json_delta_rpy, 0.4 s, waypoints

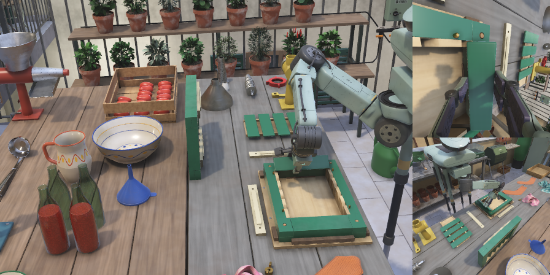R 562 30 936, 0 -64 -76, 0 -76 64, 47. Base. Camera 866 1417 1848, 0 -87 -50, -100 3 -5

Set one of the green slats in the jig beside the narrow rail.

{"arm": {"position": {"x": 0.3, "y": 7.6, "z": -6.8}, "rotation": {"roll": 0.1, "pitch": -0.1, "yaw": 0.1}, "grip": 0.32}, "base": {"forward": -0.1, "left": 0.0, "turn_left": 0.0}}
